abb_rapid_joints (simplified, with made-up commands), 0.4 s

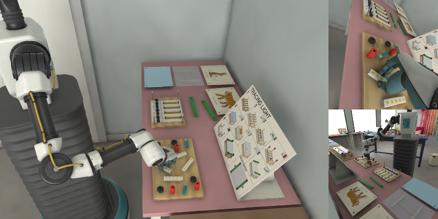R joints -8 47 102 68 -57 -36, 394 -379 27, 2 1 -100, 78 63 3, 10, tips 15 33 124, 23 58 125, 5 57 125, -9 40 59, -21 39 54. Torso joints 448. Base. Camera 105 -1029 906, 32 71 -62, 91 -41 1
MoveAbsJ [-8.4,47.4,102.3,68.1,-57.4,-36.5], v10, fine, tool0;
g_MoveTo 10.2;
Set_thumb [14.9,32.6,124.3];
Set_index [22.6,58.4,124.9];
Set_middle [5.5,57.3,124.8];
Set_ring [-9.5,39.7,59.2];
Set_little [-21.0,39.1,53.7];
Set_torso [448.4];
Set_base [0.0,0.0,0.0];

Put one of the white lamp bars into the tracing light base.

MoveAbsJ [-7.1,51.2,108.3,69.2,-60.3,-30.7], v150, fine, tool0;
g_MoveTo 0.5;
Set_thumb [17.9,61.3,112.5];
Set_index [21.4,45.5,119.6];
Set_middle [5.3,44.8,118.1];
Set_ring [-10.0,41.1,57.0];
Set_little [-21.1,40.4,51.7];
